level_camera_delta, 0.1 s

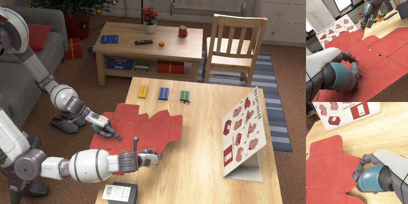R -20 1322 1176, -22 53 82, 90 44 -4, 0, tips 44 96 117, 40 136 149, 7 50 80. L -225 1408 1364, 33 94 -11, -91 35 23, 0, tips 44 -96 117, 41 -139 148, 7 -50 80. Base. Camera 2161, 1 64 76, 100 -2 0

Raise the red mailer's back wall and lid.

R478453497505487499500t500500501i500501500m500500500 L500512501503500505500t501500500i498516505m500500500
